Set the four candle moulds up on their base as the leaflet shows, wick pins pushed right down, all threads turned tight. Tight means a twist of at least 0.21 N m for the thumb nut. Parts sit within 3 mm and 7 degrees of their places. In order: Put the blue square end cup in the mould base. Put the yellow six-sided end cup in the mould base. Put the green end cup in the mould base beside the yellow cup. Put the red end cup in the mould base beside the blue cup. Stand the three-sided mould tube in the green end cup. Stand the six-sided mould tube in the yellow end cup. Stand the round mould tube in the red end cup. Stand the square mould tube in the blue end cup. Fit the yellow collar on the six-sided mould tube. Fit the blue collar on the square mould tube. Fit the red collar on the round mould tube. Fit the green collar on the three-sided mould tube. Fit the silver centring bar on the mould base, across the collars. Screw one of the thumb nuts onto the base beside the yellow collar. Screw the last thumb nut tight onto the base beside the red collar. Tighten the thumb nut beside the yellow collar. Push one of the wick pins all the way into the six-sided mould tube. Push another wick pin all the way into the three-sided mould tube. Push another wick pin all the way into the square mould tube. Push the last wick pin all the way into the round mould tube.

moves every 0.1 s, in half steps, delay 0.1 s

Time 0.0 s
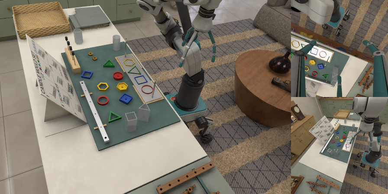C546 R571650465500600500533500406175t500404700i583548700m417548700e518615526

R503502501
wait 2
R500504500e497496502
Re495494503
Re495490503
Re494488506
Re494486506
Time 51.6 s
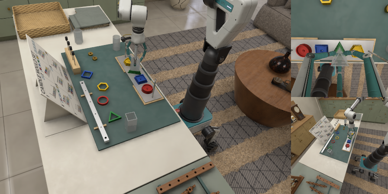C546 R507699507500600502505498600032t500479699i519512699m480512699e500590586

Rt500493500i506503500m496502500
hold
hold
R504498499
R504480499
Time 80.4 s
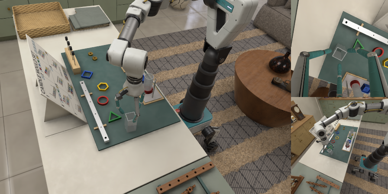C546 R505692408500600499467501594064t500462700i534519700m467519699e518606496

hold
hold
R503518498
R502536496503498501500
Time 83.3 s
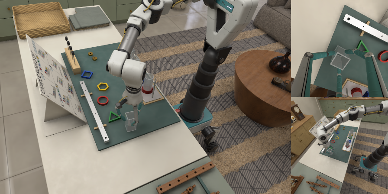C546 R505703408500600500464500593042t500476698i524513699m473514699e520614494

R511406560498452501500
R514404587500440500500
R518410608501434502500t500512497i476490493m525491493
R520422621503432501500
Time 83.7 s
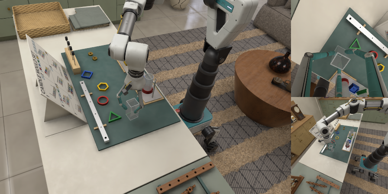C546 R506689417499600499442500581042t500476698i524513699m473514699e512603504

R521432630503430501500e444436626
R521444637502430499500i475491493e450448627
R523452640502430499500e459456630
R523460643502430499500e464468634
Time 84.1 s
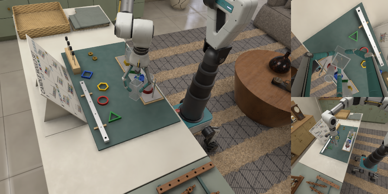C546 R509678437499600499415499553042t500477698i525513699m474515699e502593523

R523466643503428501500e471476634
R523476643503428501500e478482634
R523480643503426501500i475492493m524491493e485488637
R524488645503424501500e492494640
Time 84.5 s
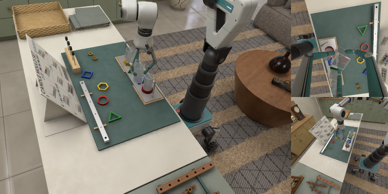C546 R512673460498600499401499517042t500477698i525514699m474515699e497589545

R525500644503420501500e499500637
R521526630503418501500
R518554608503422501500
R513588571504442499500t500510497i475492493m525492493
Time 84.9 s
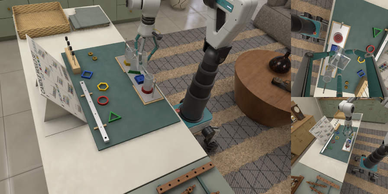C546 R516673483498600498404498473042t500477698i524514699m473515699e496589567

R509610535
R505612511
R504596502
R504564499
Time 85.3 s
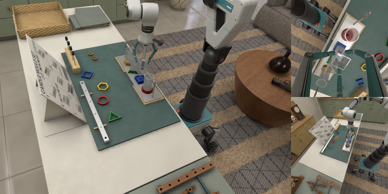C546 R517689489499600500411499455042t500478698i525514700m474516699e496597573

hold
hold
hold
hold
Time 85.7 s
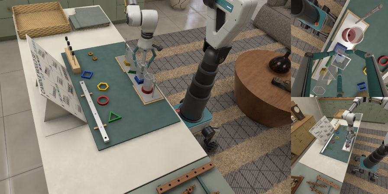C546 R517695489499600500411499455042t500478698i525514700m474516699e495601572

Rt500509498i474493492m525492493
hold
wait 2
R501500497
hold
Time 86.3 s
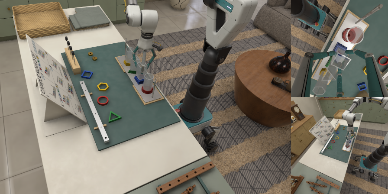C546 R517695489499600500411499455042t500478698i524515700m474516699e495601572

Rt500508498
hold
hold
R504504499497500502500
R507508500496500505500e502494513
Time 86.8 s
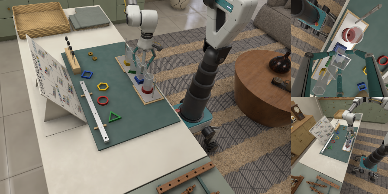C546 R517695489499600500411499455042t500478698i524515700m474516699e495601572

R508512502494500506500t500507498i474493492m526493492e502492513
R507514503
R506516501
R502514499
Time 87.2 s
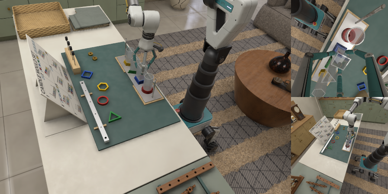C546 R517697489496600497411495455042t500478698i525515700m474516699e495601572

R502514499t500506499
R502514499i473494492
R502514499
hold
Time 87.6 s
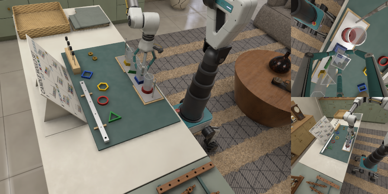C546 R517699489496600497411495455042t500477698i524515700m473516699e495602572

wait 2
Rt500504499i484496496m516496496
Rt500501500i497499500m503499500
Rt500499500i501500500m499500500
Rt500498500i501501500m499501500
Rt500498500i501501500m499501500
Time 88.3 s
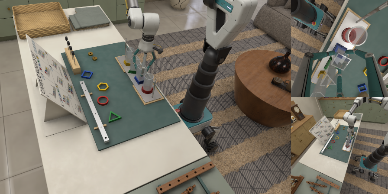C546 R517699489496600497411495455045t500476699i526515700m471517699e495602572

Rt500497500i502502500m499502500
Rt500490501i506504500m494504500
Rt500488501i507504500m492504500
Rt500490501i505502500m494502500
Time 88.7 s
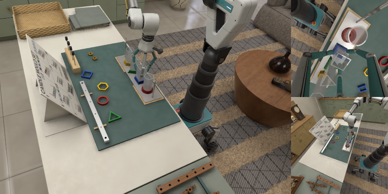C546 R517700489496600497411495455057t500469699i530518700m468520699e495602572

Rm499500500
R504492499m502499500
R504468499
R498440497t500499500i501500500
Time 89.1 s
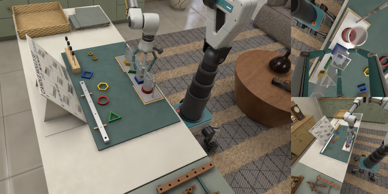C546 R517699489496600497411495455065t500462700i533519700m465520699e495602572

R484414494
R458410484502498499500t500499500
R424432471
R394464460503496498500e500484486
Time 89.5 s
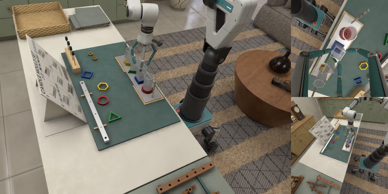C546 R513687488496600497411495455066t500461700i534519700m466520699e496597574

R375494453e497500473
R369516450502496499500e495512463
R367534451502496499500e494524454
R371548453e494530451
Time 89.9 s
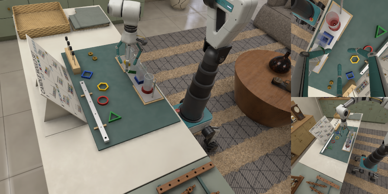C546 R494685481498600499412498453066t500461700i534519700m466520699e495597570

R375562456500496500500
R384576459500496500500
R399592464
R421600471500498500500
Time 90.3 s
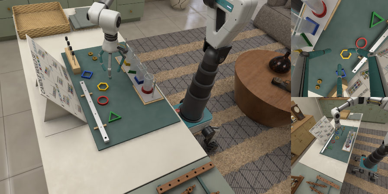C546 R474695474500600499413500451066t500461700i534519700m466520699e494603561

R451596480
R475578490
R491550497
hold
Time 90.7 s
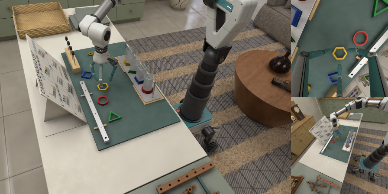C546 R465709471501600500413500450066t500461700i534519700m466520699e495612552

hold
hold
hold
hold
R503512498
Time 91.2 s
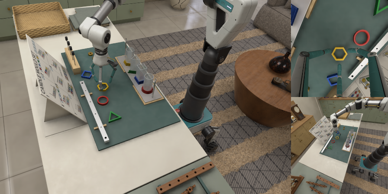C546 R465711471500600499413499450066t500461700i534519700m466520699e495614552

R503524498502498499500
R503530498
R503528498
R502518499
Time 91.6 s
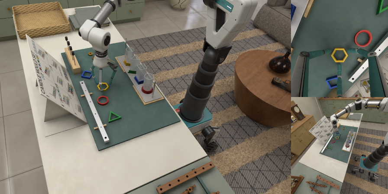C546 R465714471500600500414500450066t500461700i534519700m466520699e495616551

hold
hold
Rt500503500i497499500m502499500
Rt500505500i495497500m504498500
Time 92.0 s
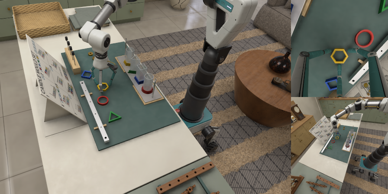C546 R465716471500600500414500450066t500461700i534519700m466520699e495617550

Rt500505500m504498500
Rt500505500i495497500m504497500
R502502499t500506500i495497500m504497500
Rt500506500i495497500m504497500
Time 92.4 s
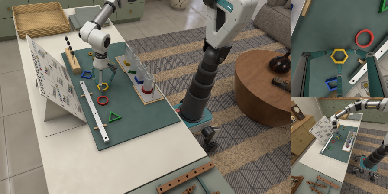C546 R465716471500600500414500450053t500467700i528516700m470517699e495617550

Rt500501500i498499500m501500500
Rt500507498i490494497m509495498
Rt500513496i483489494m517490495
Rt500518495i478487493m522487494
hold
Rt500516496m522487494
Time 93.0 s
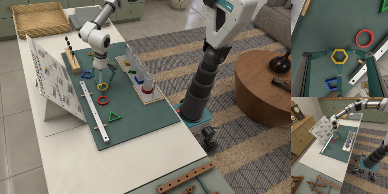C546 R465716471500600500414500450049t500470699i526515699m472516699e495617550

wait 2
R503476501
R505448504
R514418517500502500500
R525400538
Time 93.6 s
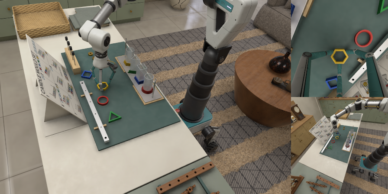C546 R465713471500600500414500450049t500470699i526515699m472516699e495615551

R542402563500504500500e496432584
R553410587
R564426604500504500500
R569438612
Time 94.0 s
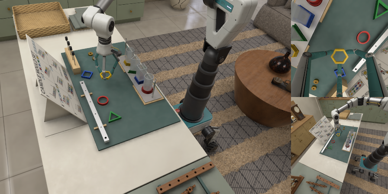C546 R470698479500600500413500451049t500470699i526515699m472516699e494606563

R573448615502504499500
R576456618
R577464620502504499500
R578470621502504499500
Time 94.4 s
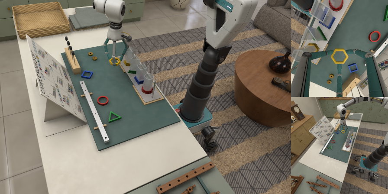C546 R481689497499600499412499453049t500470699i526515699m472516699e498600584

R575478621502504499500e552488626
R573484615502504499500
R562500593
R548512569
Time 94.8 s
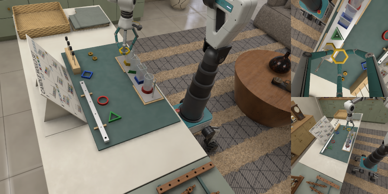C546 R493685517499600499411499455049t500470699i526515699m472516699e506598604

R529514541502502499500
hold
R507504507
R504502502502500499500i479487493m522488493
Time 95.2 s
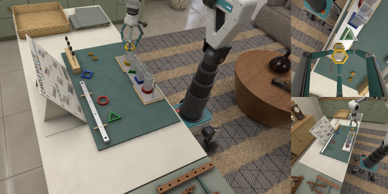C546 R498686526500600499410499456049t500470699i526515699m472516699e511600612

hold
hold
R502502499
R502506499
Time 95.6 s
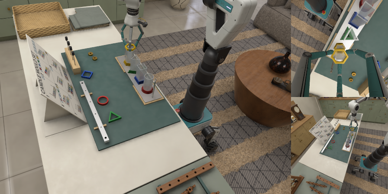C546 R499686526500600500410500456048t500470699i526515699m472517699e511600612

R502510499
R502514499498500501500
R502514499
R504514499
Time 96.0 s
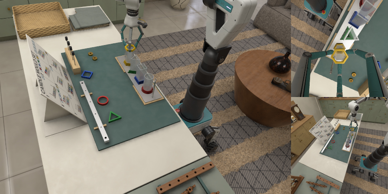C546 R498688526500600500410500456048t500470699i526515699m472517699e511600612

R504514499
R503516498
R502514499
R502510499
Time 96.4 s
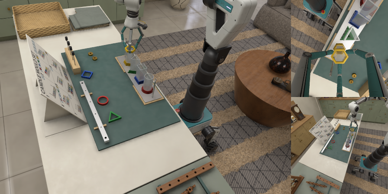C546 R499690526500600499410500456048t500470699i526515699m472517699e511601612

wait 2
Rt500509498i488493497m512493497
Rt500501500i499499500m501499500
Rt500499500i501500500m499500500
Rt500498500i501501500m499501500
Rt500498500i501501500m499501500
Rt500498500i502501500m498501500
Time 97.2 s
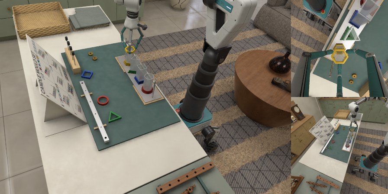C546 R499690526500600499410500456053t500468699i528516700m471518699e511601612

Rt500493500i507504500m494503500
Rt500493500
Rm497501500
hold
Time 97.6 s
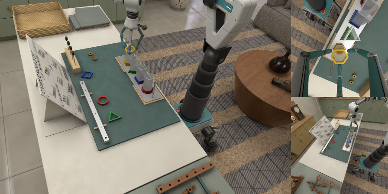C546 R499691526500600499410500456065t500462699i533519700m466520699e511602612

R502492499t500497500i503501500m498501500
R501470497500502500500i502501500
R485454488500510500500
R456450474500520500500
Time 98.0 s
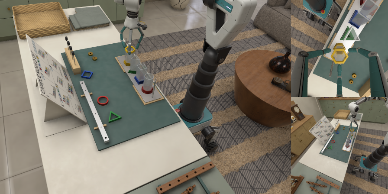C546 R498689526500600499410500456071t500458699i536521700m464521699e511601612

R427462455500530500500e473476456
R402478442500534500500
R389494434500534500500
R387508434501532502500
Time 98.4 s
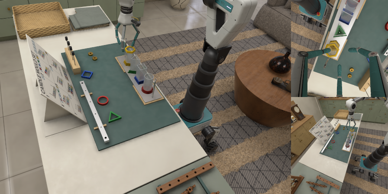C546 R489683521500600499405500468072t500458699i537521700m463521699e507598607

R385520432501532502500
R387528434501530502500
R388536435499530503500e467514407
R390542436498530501500e472520406
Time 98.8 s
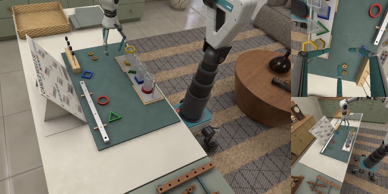C546 R470685510501600500401501485072t500458699i537521700m463521699e501599592

R394552438499530503500e474524399
R398564440499530503500
R406574445499528503500
R419588453499528503500
